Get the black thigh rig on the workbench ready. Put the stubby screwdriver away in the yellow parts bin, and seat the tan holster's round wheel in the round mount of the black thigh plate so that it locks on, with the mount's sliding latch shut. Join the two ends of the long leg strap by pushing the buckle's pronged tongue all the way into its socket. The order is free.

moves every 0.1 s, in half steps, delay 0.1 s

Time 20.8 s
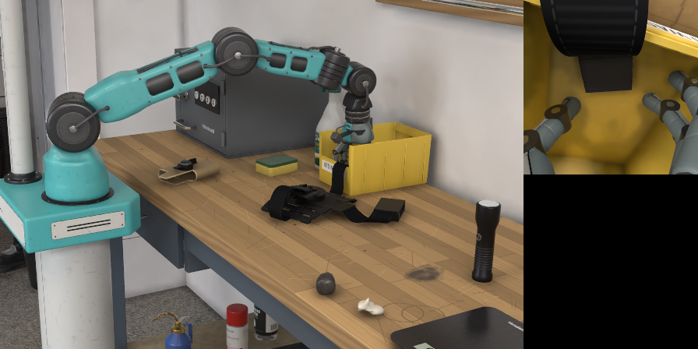C517 R562656761506600507425500566052t500467621i519553623m500534623r481553623

R503522497495500509500
R501522499
R501516499
R501510499
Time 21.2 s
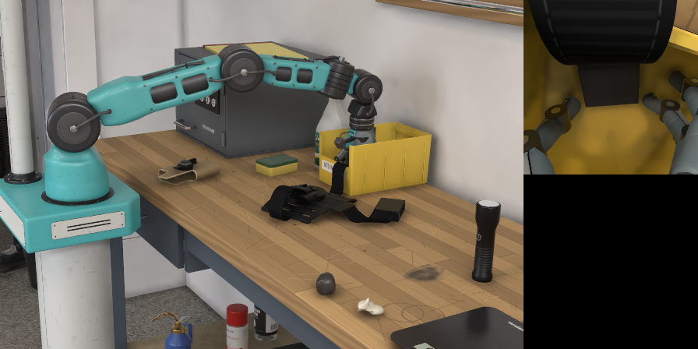C517 R562662760500600503425498566052t500467621i519553623m500534623r481553623

hold
hold
R497502500
R496500499
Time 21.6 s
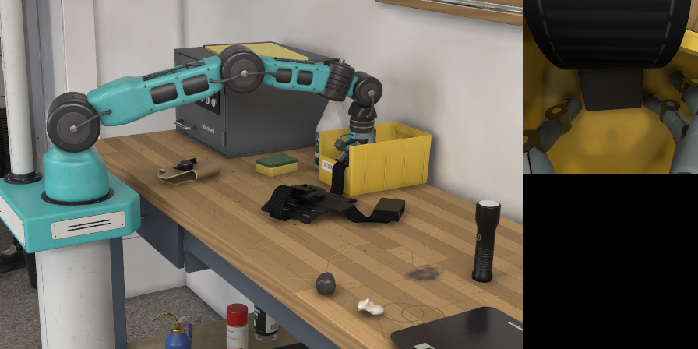C517 R562662760500600503425498566052t500467621i519553623m500534623r481553623

R496500499
hold
hold
hold
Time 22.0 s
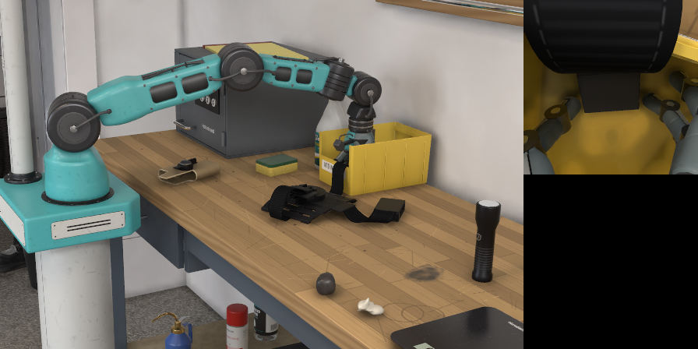C517 R562662760500600503425498566051t500466621i519553623m500532623r481553623

Rt500499500m500497500
Rt500504500m500498501
hold
Rm500498501
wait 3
Rt500501500
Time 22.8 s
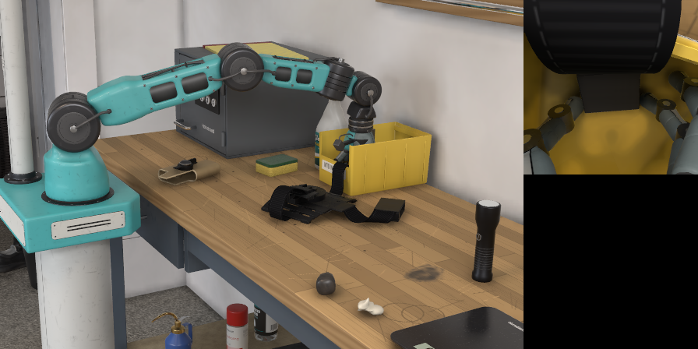C517 R562662760500600503425498566046t500470621i519553623m500531624r481553623

hold
hold
R499482499t500501500
R499460499501500499500t500502500
R496436496504500493500
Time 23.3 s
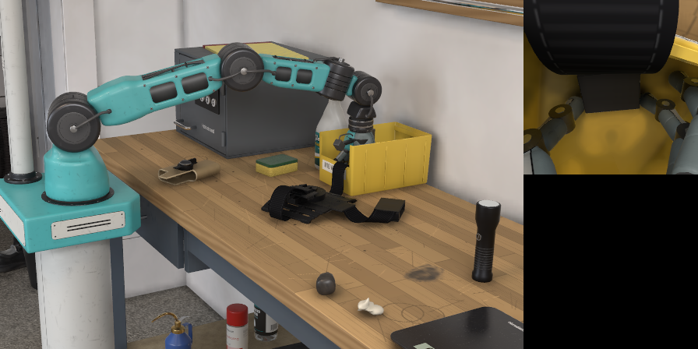C517 R562660760500600504425498566046t500470621i519553623m500530624r481553623

R491422495505500491500
R487410490507500490500
R481414482507500493500t500502500m500499501
R468424461506498497500t500503500
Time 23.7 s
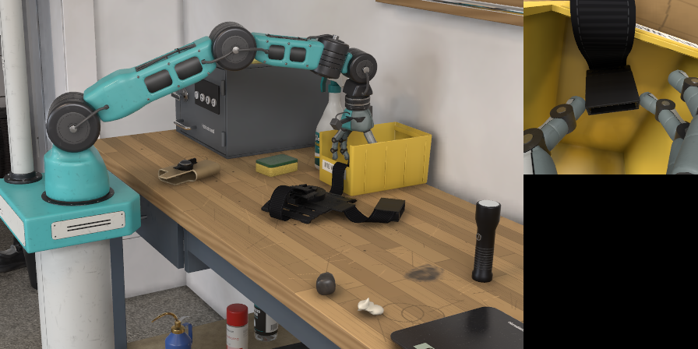C517 R560646759506600507425500566045t500471621i519553623m500531624r481553623

R456440439
R451456430501498501500t500503500
R445466428m500498500
R443478426499500504500m500497500
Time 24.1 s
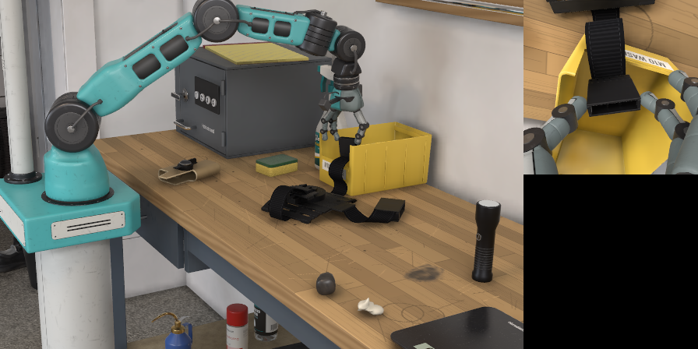C517 R551631746507599510424499565044t500473621i519553623m500532625r481553623

R442486428t500501500
R442492430496500504500
R442492430
R446498435496500504500
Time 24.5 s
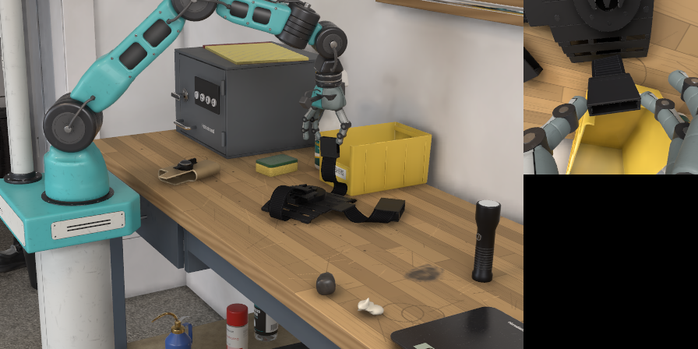C517 R538628731505600508424498565044t500473622i519553623m500531625r481553623

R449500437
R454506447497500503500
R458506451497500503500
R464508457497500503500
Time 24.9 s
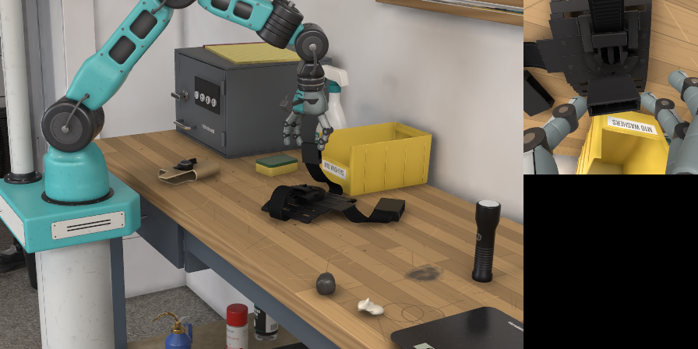C517 R529628719503600507424498565044t500473622i519553623m500531625r481553623

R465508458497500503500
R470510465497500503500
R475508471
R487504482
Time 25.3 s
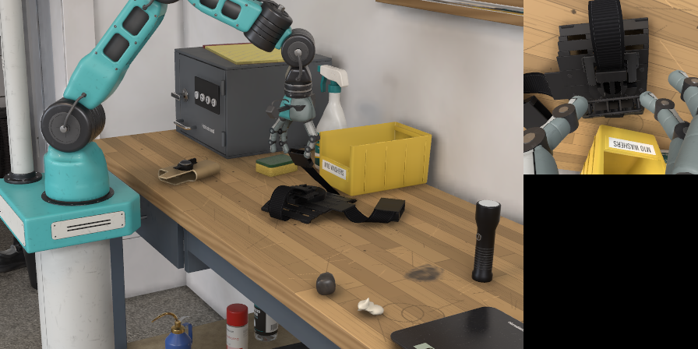C517 R520630710501600505424498565042t500473622i519553623m500530625r481553623

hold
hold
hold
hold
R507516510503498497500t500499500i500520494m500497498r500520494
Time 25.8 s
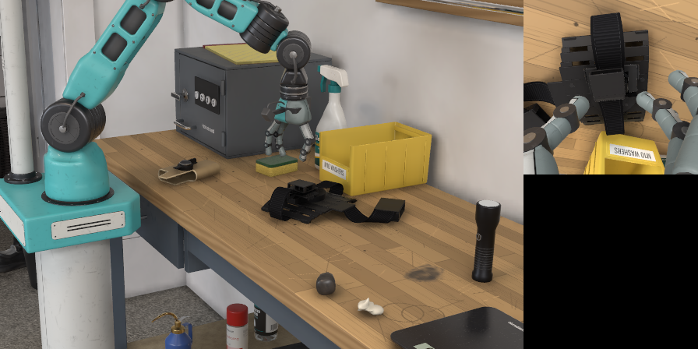C517 R519631708501600504424498565041t500474622i519553623m500529625r481553623

R517534519507498493500t500495500i500531488m500501498r500531487
R527550526513498490500t500492500i500527487m500505498r500528487
R529554528514496488500t500489500i500516489m500510499r500517490
R523552522511496491500i500505496
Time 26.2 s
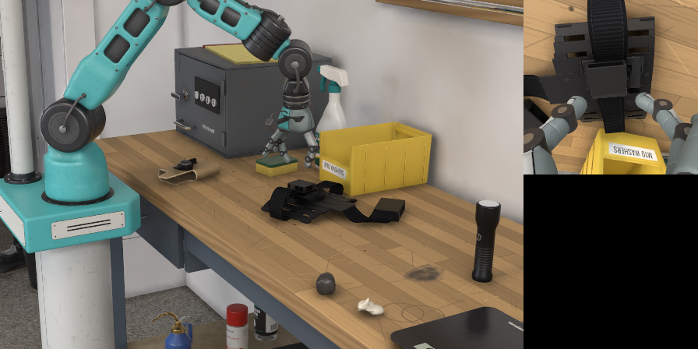C517 R524639712506599511423498564047t500469622i519582612m500530623r481582612

R514544514506498494500i500504496
R507536507503500497500i500502498
R503530503i500503497r500501499
Ri500502498
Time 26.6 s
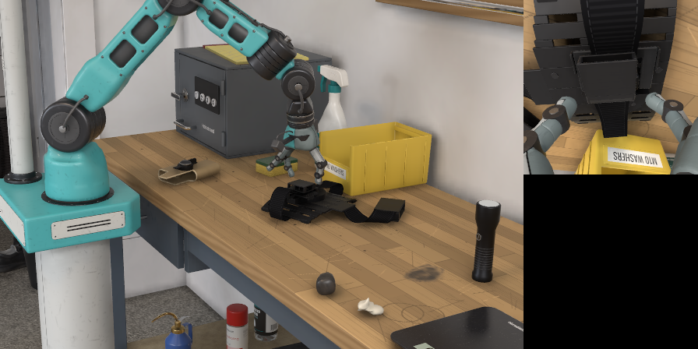C517 R526647715509599514422498563059t500463622i519583611m500536623r481585609

R500506500i500502498
hold
Ri500502498
Rt500501500i500505496m500498500
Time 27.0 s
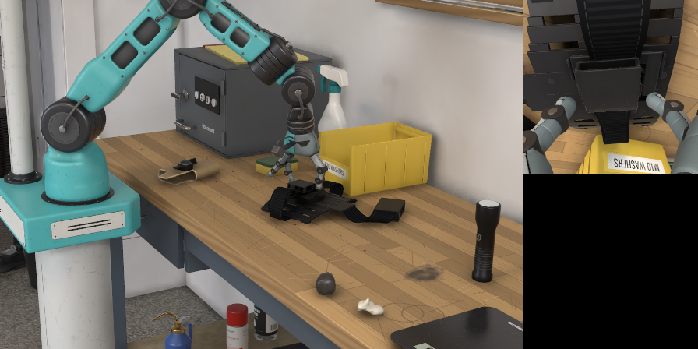C517 R526649715509598515422498563060t500462622i519581613m500537623r481585610

R499500499500498500500t500504500m500495500
R499502499
Rt500505500m500495500
R500502500t500504500m500495500
Rt500504500m500495500
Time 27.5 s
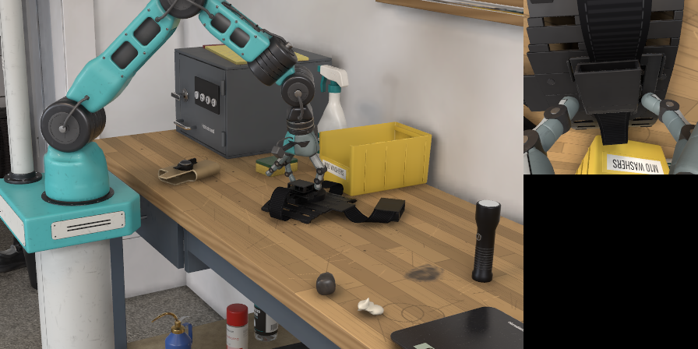C517 R526649715509598515421498562051t500466622i519585609m500532623r481585610

Rt500505500m500495500
Rt500505500m500495500
Rt500505500m500495500
Rm500492498r500501499
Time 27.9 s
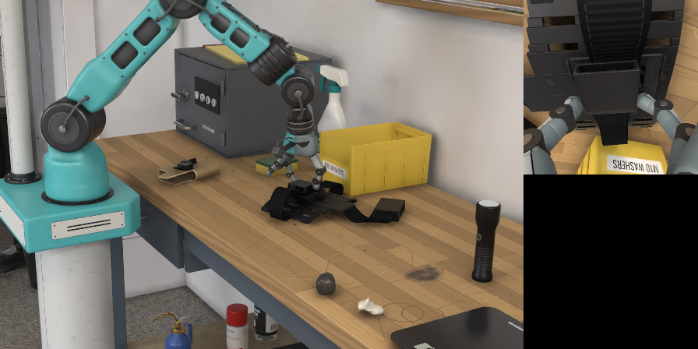C517 R526649715509598515422498562043t500470622i519586609m500528623r481585610

Rt500513497i500498502m500479494r500499501
Rt500521494i500495504m500468488r500496503
Rt500523493i500493506m500467487r500494505
Rt500525492m500467486r500494504
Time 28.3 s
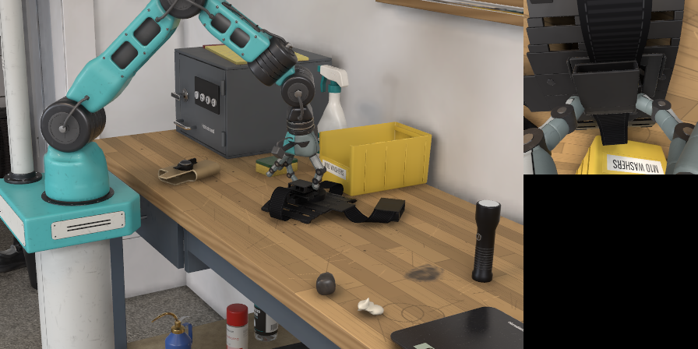C517 R526649715509598515422498562040t500471622i519582613m500525623r481581613

Ri500495504r500495504
R501498501i500495503r500494504
R504484507499500499500r500494504
R510472518
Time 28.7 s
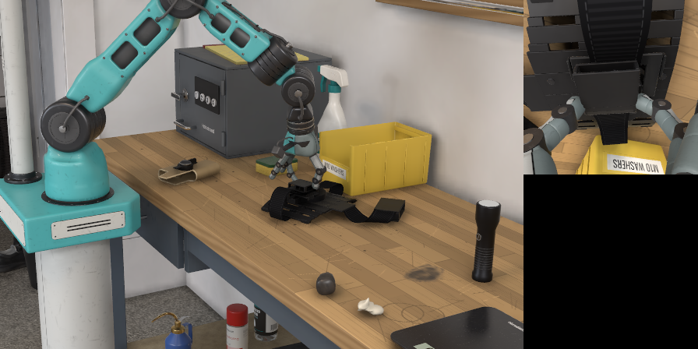C517 R527648716510599514422499562040t500471621i519575617m500525623r481575617

R520478534500502497500i500495503r500497502
R532492545
R536500549503502497500i500494503r500498501
R538502547
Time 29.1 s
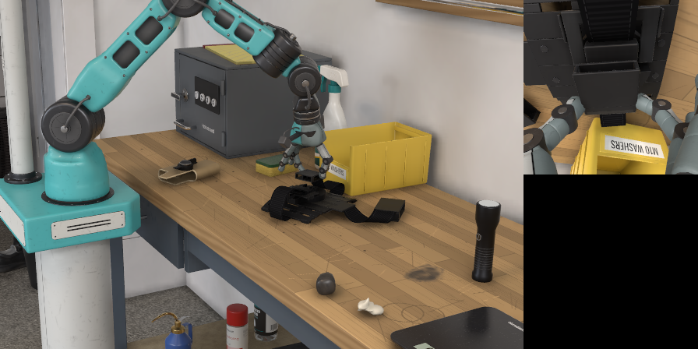C517 R533645724512598515422500563040t500471621i519570620m500525623r481572619

R532510542503502497500
R523520533i500497501r500499500
R512528520
R504526507r500498501
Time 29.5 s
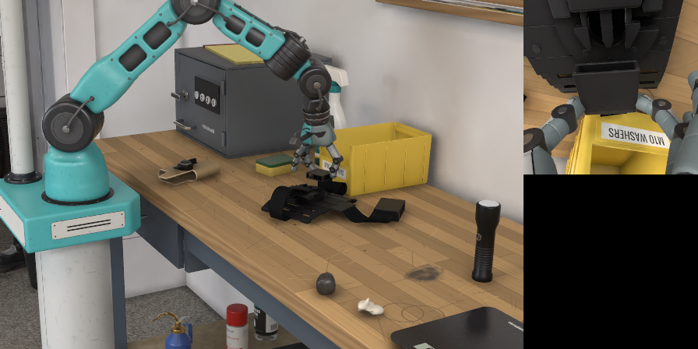C517 R538648731513598516423500564040t500471621i519567621m500525623r481570620

R500518500r500497501
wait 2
Rr500498501
R500500500
R500506500500498500500
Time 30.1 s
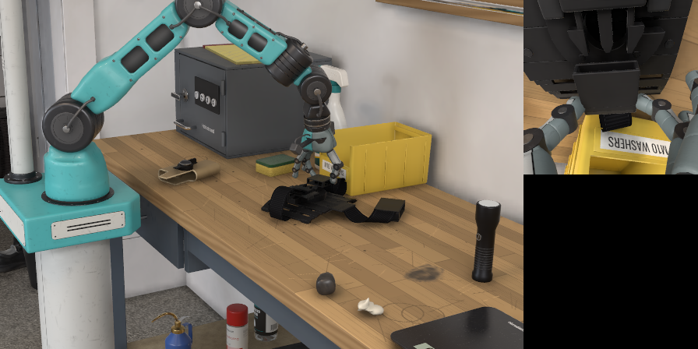C517 R538651731513598516423500564040t500471621i519566621m500525623r481566622

R497512500
R496512499499498499500
R496508496
R497504497
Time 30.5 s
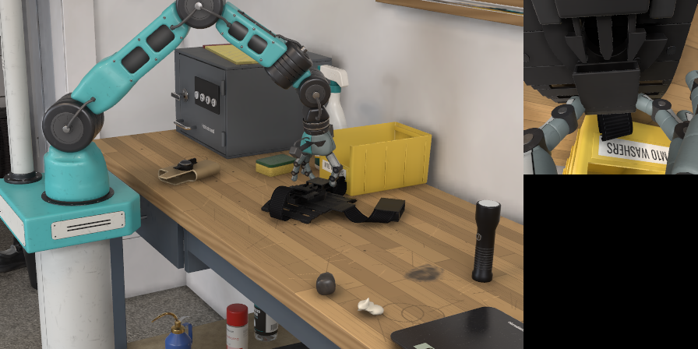C517 R537653731513598515422501562040t500471621i519566621m500526623r481565622

hold
R500502500
hold
hold
